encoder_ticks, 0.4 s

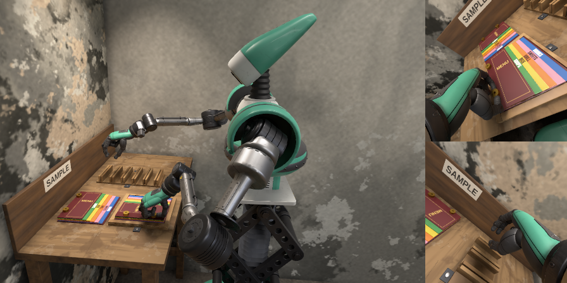R joints 48 48 -52 102 28 -50 42, 606 -182 998, 33 6 -94, 93 17 34, 21, tips 15 29 125, 24 65 125, 6 65 125, -10 40 66, -21 39 60. L joints 38 48 -73 132 10 -86 80, 355 90 888, 1 0 -100, -100 -4 -1, 7, tips 18 -31 107, 18 -62 108, 7 -44 74, -10 -40 66, -21 -40 59. Torso joints 333. Base. Camera 144 908 1500, 2 -94 -35, -100 -4 6
2591,2600,1461,3206,2371,1479,2528,21,15,29,125,24,65,125,6,65,125,-10,40,66,-21,39,60,2476,2589,1216,3548,2160,1065,2953,7,18,-31,107,18,-62,108,7,-44,74,-10,-40,66,-21,-40,59,333,0,0,2048

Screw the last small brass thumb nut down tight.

2591,2600,1461,3205,2372,1481,2528,22,15,29,125,24,65,125,6,65,125,-10,40,66,-21,39,60,2577,2726,1171,3524,2411,1441,2507,0,19,-46,99,20,-47,100,7,-44,70,-10,-40,62,-20,-40,56,333,0,0,2048
